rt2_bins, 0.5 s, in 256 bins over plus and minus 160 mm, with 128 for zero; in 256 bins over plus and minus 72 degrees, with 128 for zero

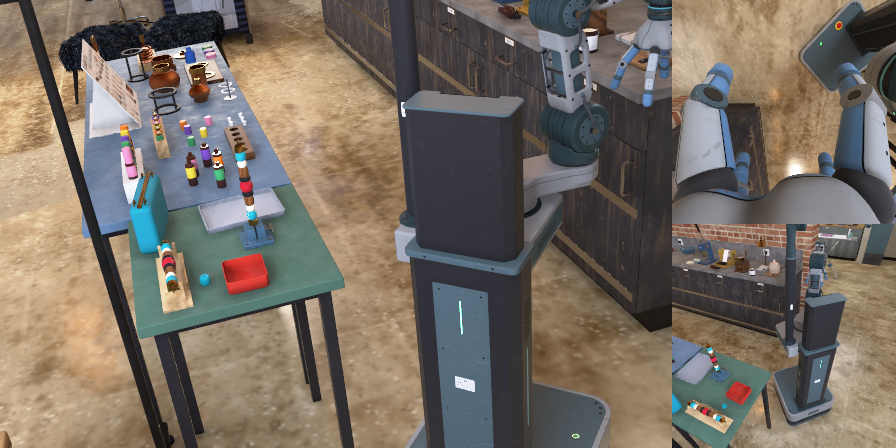R 380 -251 321, 0 0 -100, 0 100 0, 160, tips 0 -93 158, 93 0 158, 0 93 158, -93 0 158. Base. Camera -1499 -582 1013, 73 49 -47, 50 -86 -12

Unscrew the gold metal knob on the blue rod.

0 128 128 128 128 128 128 0 128 128 128 128 128 128 128 128 128 128 128 128 223 134 142
